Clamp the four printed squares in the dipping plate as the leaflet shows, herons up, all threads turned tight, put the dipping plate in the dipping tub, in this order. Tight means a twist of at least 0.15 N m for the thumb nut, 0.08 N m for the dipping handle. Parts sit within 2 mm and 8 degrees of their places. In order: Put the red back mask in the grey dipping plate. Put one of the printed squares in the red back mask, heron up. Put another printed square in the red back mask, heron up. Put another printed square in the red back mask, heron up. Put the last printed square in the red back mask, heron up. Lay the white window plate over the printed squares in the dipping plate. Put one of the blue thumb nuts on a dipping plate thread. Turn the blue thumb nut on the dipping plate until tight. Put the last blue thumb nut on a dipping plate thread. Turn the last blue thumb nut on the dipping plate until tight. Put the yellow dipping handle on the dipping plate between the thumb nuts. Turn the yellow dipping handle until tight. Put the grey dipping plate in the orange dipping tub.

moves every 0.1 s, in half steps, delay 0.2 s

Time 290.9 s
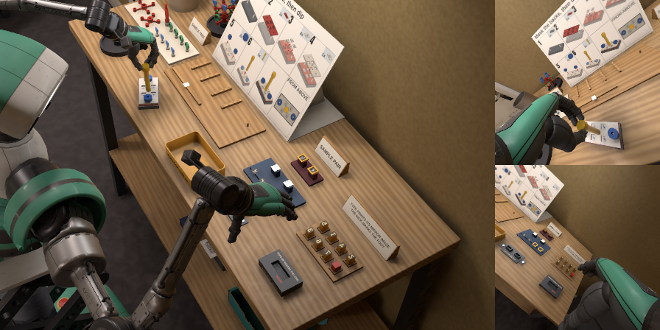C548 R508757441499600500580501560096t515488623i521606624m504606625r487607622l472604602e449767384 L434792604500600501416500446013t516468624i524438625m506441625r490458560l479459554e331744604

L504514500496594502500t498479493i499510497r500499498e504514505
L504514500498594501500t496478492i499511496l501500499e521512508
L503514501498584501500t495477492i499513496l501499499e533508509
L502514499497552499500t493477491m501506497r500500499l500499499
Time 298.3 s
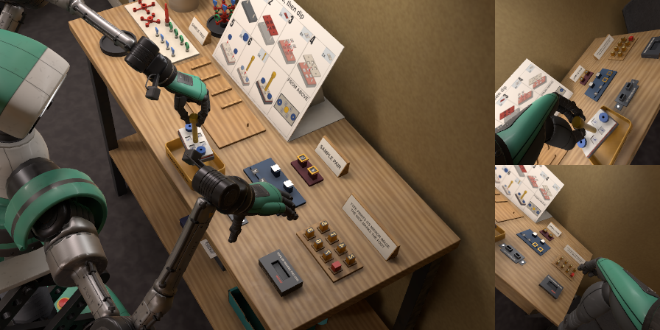C548 R509757441499600500580501560096t515488623i521606624m504606625r487607622l472604602e449767384 L471779538499600499401499487005t515464624i526441626m506448624r490457556l478458550e377715580

L493540499493490499500e505500497
L497546499e510504498
L499546498t504484495m500501500
L500538500
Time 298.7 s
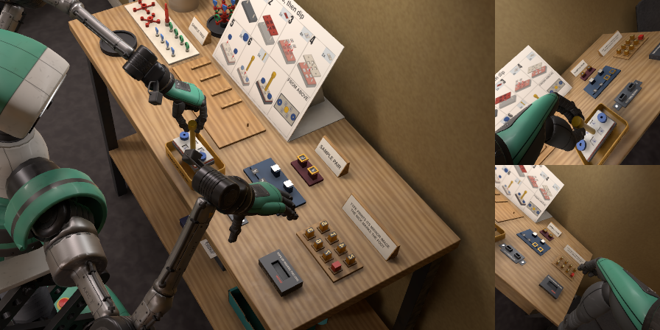C548 R509757441499600500580501560096t515488623i521606624m504606625r487607622l472604602e449767384 L470787537501600492403499477004t515464623i523440626m506450624r490457556l478458550e376715580

L498524501
L497518499
L497514499
L500508500
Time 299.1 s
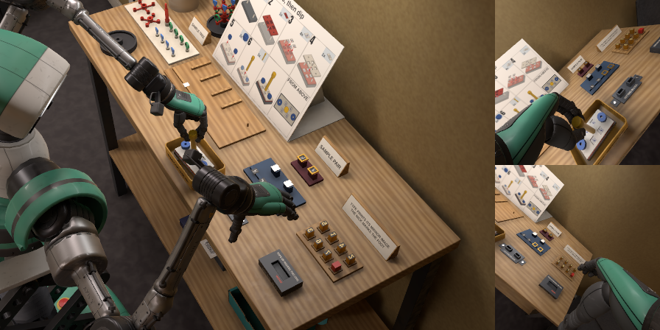C548 R509757441499600500580501560096t515488623i521606624m504606625r487607622l472604602e449767384 L470794537501600492403499477004t515464624i523440626m506450624r490457556l478458550e379717580

hold
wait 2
L500502500
L500504500t504483494i497517493m500499500
hold
